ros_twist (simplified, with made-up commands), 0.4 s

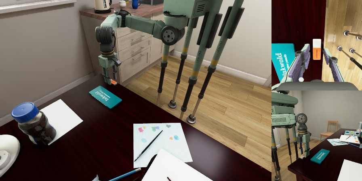R 619 -62 30, 0 -1 -100, -97 -23 0, 39. Camera 874 541 491, -43 -62 -65, -81 58 -1

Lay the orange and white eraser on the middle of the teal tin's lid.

twist: {linear: {x: 0.000, y: 0.001, z: -0.014}, angular: {x: 0.00, y: 0.00, z: 0.00}}
gripper: {position: 0.039}
